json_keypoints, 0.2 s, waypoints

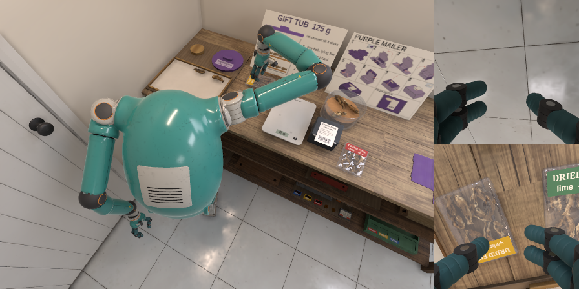R 442 -374 870, 6 -2 -100, -77 63 -6, 35, tips 0 -26 146, 12 26 147, -12 25 146. L -250 251 340, -30 -11 -95, 77 -61 -17, 39, tips 0 29 146, 12 -28 146, -12 -28 146. Base. Camera -454 -212 1678, 51 4 -86, 4 -100 -3
{"right": {"points": [434.1, -371.8, 989.9, 462.8, -391.5, 871.9, 420.7, -356.9, 868.5], "thumb": [0.0, -26.2, 145.8], "index": [11.5, 25.9, 146.6], "middle": [-11.5, 25.1, 146.3]}, "left": {"points": [-214.0, 265.0, 454.0, -227.4, 233.3, 335.3, -273.3, 269.4, 345.6], "thumb": [0.0, 28.7, 145.8], "index": [11.5, -27.8, 146.3], "middle": [-11.5, -27.8, 146.3]}, "base": [0.0, 0.0, 0.000]}

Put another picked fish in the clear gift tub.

{"right": {"points": [457.8, -313.0, 981.0, 485.1, -330.3, 862.3, 439.8, -299.3, 860.0], "thumb": [0.0, -27.2, 145.7], "index": [11.5, 25.6, 146.6], "middle": [-11.5, 24.5, 146.2]}, "left": {"points": [-214.1, 265.0, 454.0, -227.2, 233.1, 335.2, -273.6, 269.6, 345.6], "thumb": [0.0, 28.4, 145.4], "index": [11.5, -28.1, 146.4], "middle": [-11.5, -28.1, 146.4]}, "base": [0.0, -0.1, 0.000]}
